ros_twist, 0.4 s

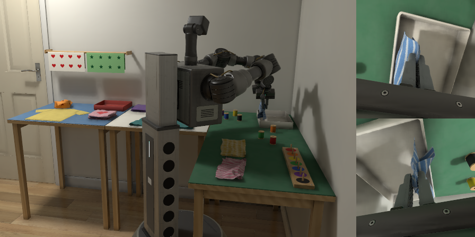R 653 126 885, 29 29 -91, -79 61 -6, 10. L 758 267 887, 33 7 -94, 76 -61 22, 3. Base. Camera -752 -1472 1332, 43 87 -25, 90 -44 1

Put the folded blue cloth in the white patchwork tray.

right_twist: {linear: {x: 0.014, y: -0.011, z: -0.055}, angular: {x: 0.01, y: -0.02, z: 0.00}}
right_gripper: {position: 0.005}
left_twist: {linear: {x: 0.015, y: -0.012, z: -0.055}, angular: {x: 0.00, y: -0.02, z: 0.00}}
left_gripper: {position: 0.000}
cmd_vel: {linear: {x: 0.000, y: 0.000}, angular: {z: 0.000}}
